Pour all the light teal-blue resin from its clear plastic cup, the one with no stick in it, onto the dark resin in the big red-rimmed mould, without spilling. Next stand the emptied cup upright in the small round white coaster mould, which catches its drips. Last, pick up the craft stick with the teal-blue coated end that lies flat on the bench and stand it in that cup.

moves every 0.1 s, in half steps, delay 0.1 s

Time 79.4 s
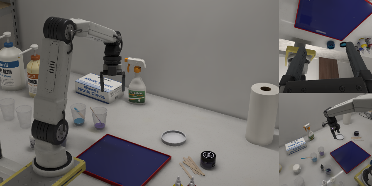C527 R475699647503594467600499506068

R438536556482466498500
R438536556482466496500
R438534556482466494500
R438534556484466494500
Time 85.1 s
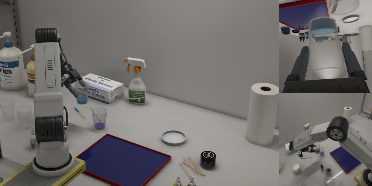C527 R445715674563565458556500583056

R551474406498506500500
R547490406500506510500
R543500408502506520500
R537512414504506530500
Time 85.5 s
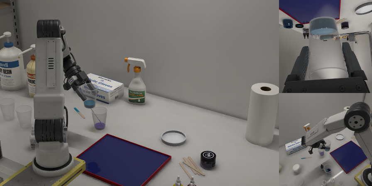C527 R455711655558568455559503581056

R533522418506504536500
R531534426506504538500
R526544432506506540500
R522550444506506540500
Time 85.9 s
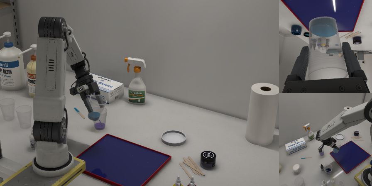C527 R462717638537582456559516579056

R516552456506504538500
R510550472508504538500
R506546482508506538500
R502536490508506538500
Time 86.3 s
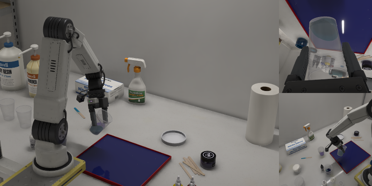C527 R465727630510591460556528578056

R500526496508504538500
R500518500508504538500
R500514500508504538500
R500510502510506536500
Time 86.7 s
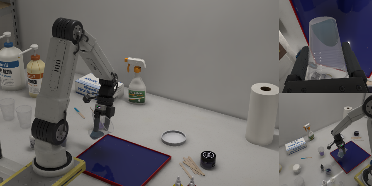C527 R466733629483592465549539578056

R502508502510506536500
R502506502508504532500
R502504502508502528500
R502502500508502526500
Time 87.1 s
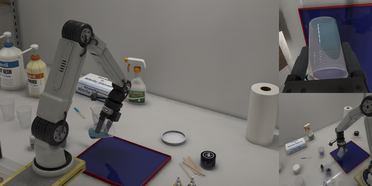C527 R466735629459587471541546579056

R504500500506504524500
R504500500506504524500
R504498500508504524500
R504494500508504526500
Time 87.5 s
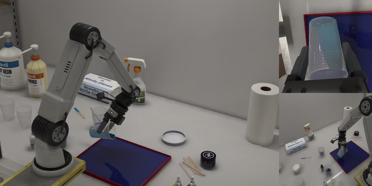C527 R467735629443579477534549580056

R506492500508504526500
R506492500508502524500
R506492500508502526500
R508488500508504528500
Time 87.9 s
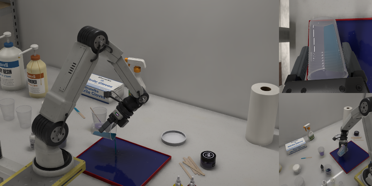C527 R468733629429568482527550583056

R510488498510504532500
R510488498512504534500
R512488496514506536500
R514490496514506536500
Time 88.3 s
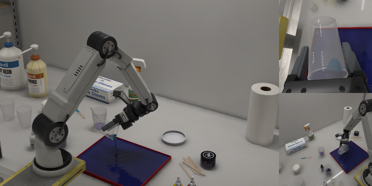C527 R470730629414550489518549586056

R512490496512504534500
R508494498508502522500
hold
hold
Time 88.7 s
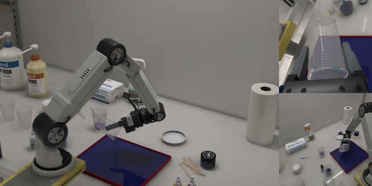C527 R472729628406533495511545589056

R500500500500500500500
hold
hold
hold
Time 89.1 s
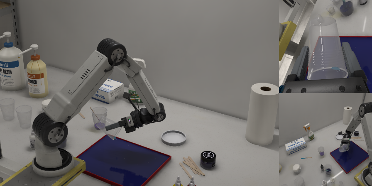C527 R472729628406533495511545589056

hold
hold
hold
hold
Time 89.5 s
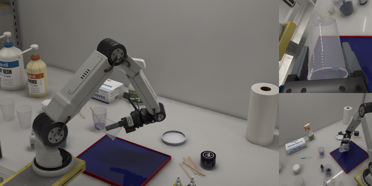C527 R472729628406533495511545589056

R494504502494500486500
R488508504488500472500
R486510504486500464500
R488512504486500464500
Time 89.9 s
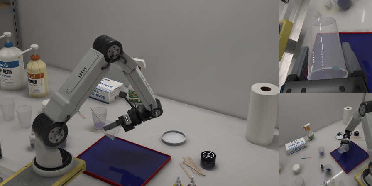C527 R470730629411545493517548586056

R488512504486500464500
R490512504486500464500
R490514504486500464500
R492514504486500466500
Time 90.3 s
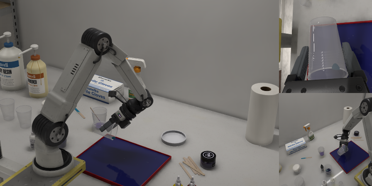C527 R468733630426566488530550581056

R492510502486500466500
R494508502486500464500
R494504502486500464500
R496500502486500466500
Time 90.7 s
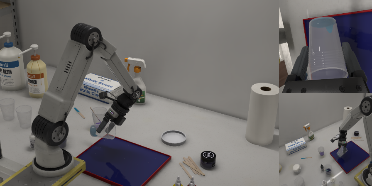C527 R467735630445581480543548576056

R504496504486500466500
R512494506486500464500
R524492510486500464500
R534492514486500464500
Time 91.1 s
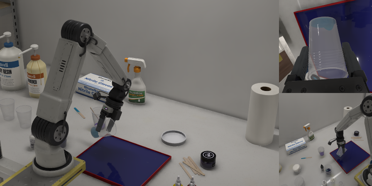C527 R468734631467590471555543572056

R550492520486500466500
R564494524486500466500
R578498529486500464500
R588502533486500464500
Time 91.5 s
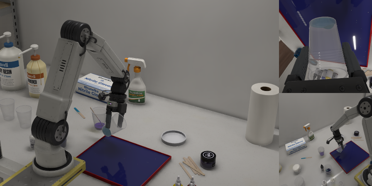C527 R479732636491592462565534568056

R596506535486500464500
R598510535486500464500
R600512533486500464500
R600514533486500464500
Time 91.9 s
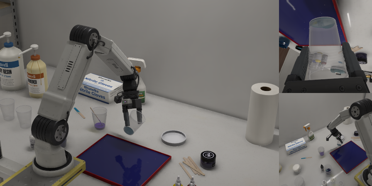C527 R500734643515587453573523565056

R602514533486500464500
R602514533486498464500
R600512531486498464500
R596512529486500466500
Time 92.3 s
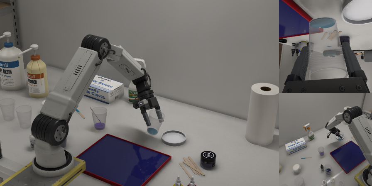C527 R521737650536575445577509563056

R584508527490500474500
R568506520494500484500
R538502512498498492500
R514502504
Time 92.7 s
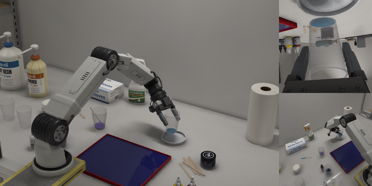C527 R537738655548565441578500563056

hold
hold
R502514504
R504528508498502500500
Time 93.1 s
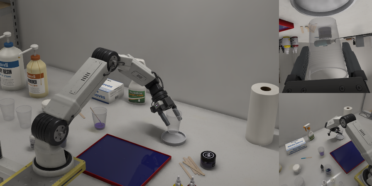C527 R538738656549565441577500563056

R504536506
R502534504500500500500
R502528504
R500522502
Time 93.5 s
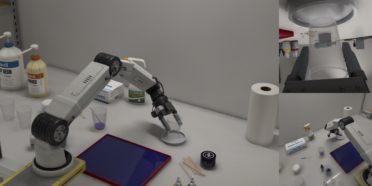C527 R539745657548564440578500563056

R500516500
R500508500500500500512
hold
hold
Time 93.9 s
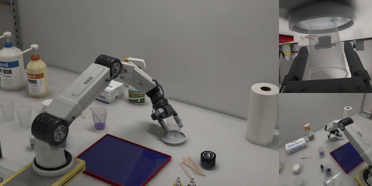C527 R539748657548564440578500563067

hold
hold
hold
hold
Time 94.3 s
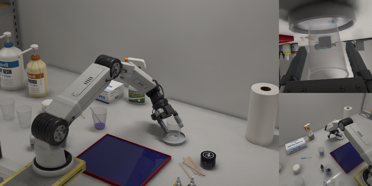C527 R539748657548564440578500563068

hold
R486474518
R470450538502500500500
R458440554510504498500
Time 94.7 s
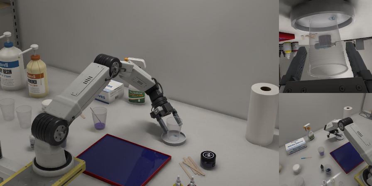C527 R537745660548564440578500563068

R454448558520512498500
R452462560538524496500
R450478556554536496500
R444482554560544496500
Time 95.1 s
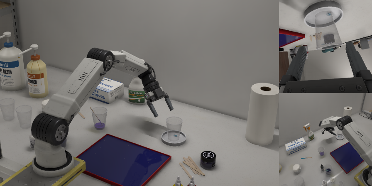C527 R527735672543575449585486551068

R438478552560548498500
R432474552558550502500
R428470551556552508500
R420468551552554512500
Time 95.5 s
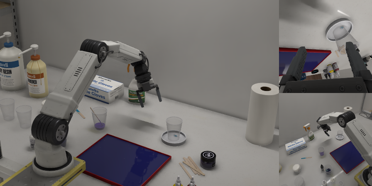C527 R513730683529592473596473509068

R412466549550556514500
R404468545546558518500
R400470543542560522500
R394474539536560526500
